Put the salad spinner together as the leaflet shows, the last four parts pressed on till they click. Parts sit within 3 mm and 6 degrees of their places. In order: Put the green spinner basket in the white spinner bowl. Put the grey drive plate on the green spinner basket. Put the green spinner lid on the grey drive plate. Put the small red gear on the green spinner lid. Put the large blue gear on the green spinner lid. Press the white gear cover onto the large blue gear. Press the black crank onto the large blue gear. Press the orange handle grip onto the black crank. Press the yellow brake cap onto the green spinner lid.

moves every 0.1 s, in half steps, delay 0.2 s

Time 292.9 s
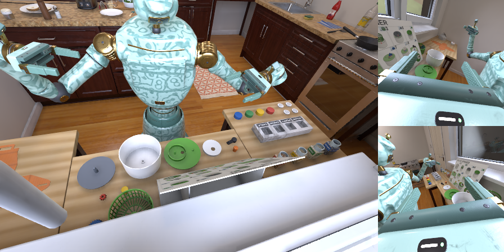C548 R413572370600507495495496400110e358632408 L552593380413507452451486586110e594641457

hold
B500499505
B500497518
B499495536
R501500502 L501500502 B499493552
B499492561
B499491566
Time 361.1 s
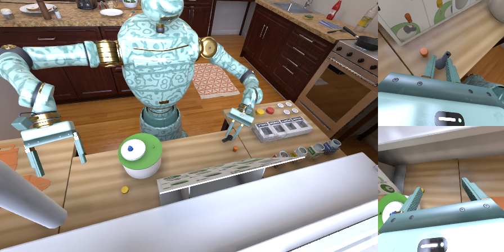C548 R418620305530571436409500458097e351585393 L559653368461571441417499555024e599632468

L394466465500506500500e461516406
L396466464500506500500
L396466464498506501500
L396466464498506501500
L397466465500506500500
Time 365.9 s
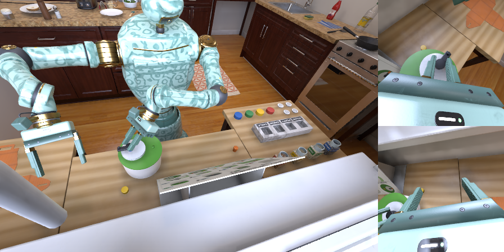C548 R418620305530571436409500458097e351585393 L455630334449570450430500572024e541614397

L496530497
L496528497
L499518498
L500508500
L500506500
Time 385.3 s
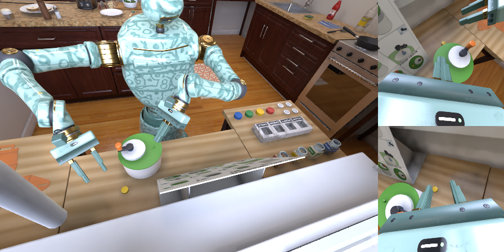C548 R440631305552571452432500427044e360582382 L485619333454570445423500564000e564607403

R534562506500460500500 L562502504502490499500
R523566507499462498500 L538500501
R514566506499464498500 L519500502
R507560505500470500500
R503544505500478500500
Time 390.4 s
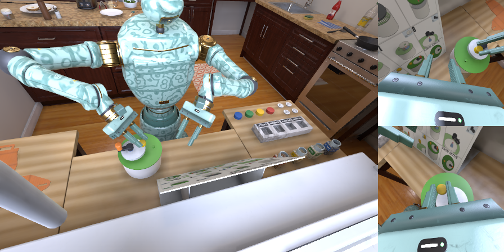C548 R470628339566571474464500407024e366578377 L505619335460571442418500557040e577608411

R499514507
hold
hold
hold
hold
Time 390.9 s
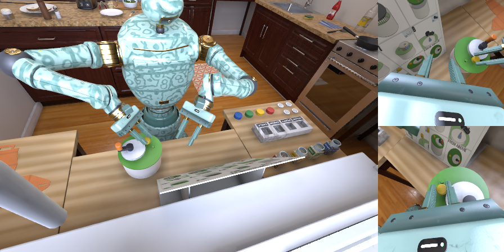C548 R472633344566571474463500407024e367579377 L505619335460571442418500557040e577608411

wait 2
R514502493
R528504489
R531506487
R524504490
R513504496
R504508500
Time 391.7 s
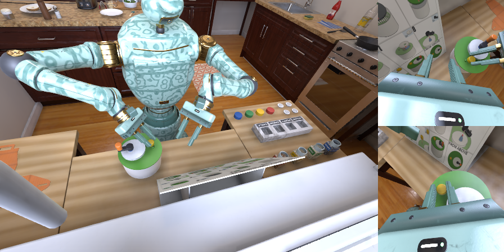C548 R476634342565571474463501407024e371579373 L505619335460571442418500557040e577608411

R498512501
R498512501
R498512501
R500510500
hold
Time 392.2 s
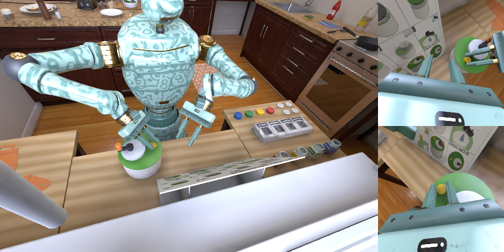C548 R478637342566571474463500407024e373580372 L505619335460571442418500557040e577608411

hold
hold
R500510500
R502518499
R504524498501502502500
R504530498
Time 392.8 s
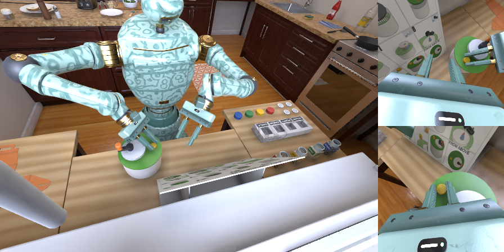C548 R478638341566570473463500407024e373581372 L505619335460571442418500557040e577608411

hold
hold
R502516499e511494495
R501506502e504488498
R501504502
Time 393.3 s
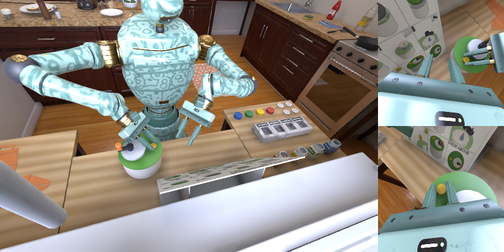C548 R478638341567569472462499407024e373582371 L505619335460571442418500557040e577608411

hold
hold
hold
hold
R501504502500500500510 L500500500
R501504502500500500508
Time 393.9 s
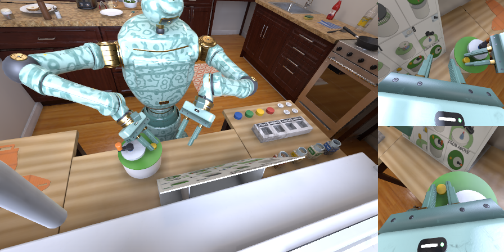C548 R478638341566571473462500408024e373580371 L505619335460571442418500557040e577608411

hold
hold
R499496503
R499482503501500502500
R498466505502500504500
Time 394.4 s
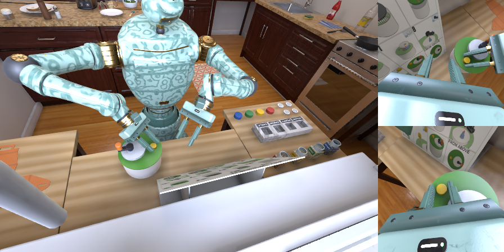C548 R478639341566571473462500408032e374580371 L505619335460571442418500557040e577608411

R490450529503500507500
R480446556503500512500
R473444573505500515500e482456527
R472448580507500514500e484458528
R474456575506500513500e486462527
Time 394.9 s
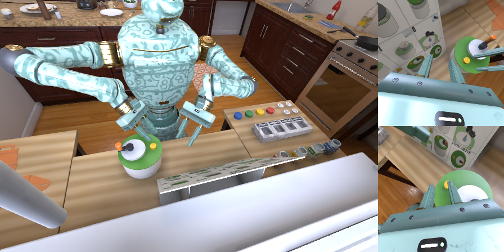C548 R475628349561575474462500408032e372575374 L505619335460571442418500557040e577608411

R477466562505500511538
R484474545504498509500
R491484531
R496492515501500502500
hold
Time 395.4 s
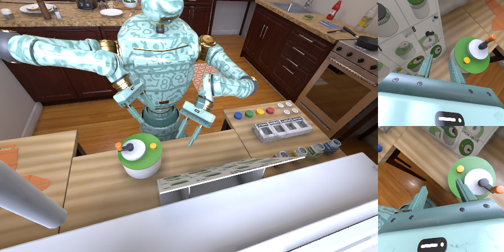C548 R470618365554582478462500407070e368566380 L505619335460571442418500557040e577608411

hold
hold
hold
hold
hold
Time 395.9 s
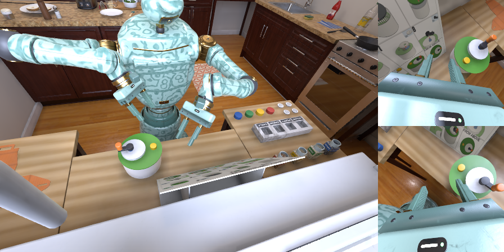C548 R469618366553582478462500407070e368566381 L505619335460571442418500557040e577608411

hold
hold
hold
hold
hold
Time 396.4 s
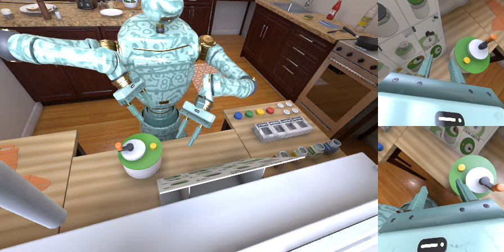C548 R469618366553582478462500407070e368566381 L505619335460571442418500557040e577608411

done
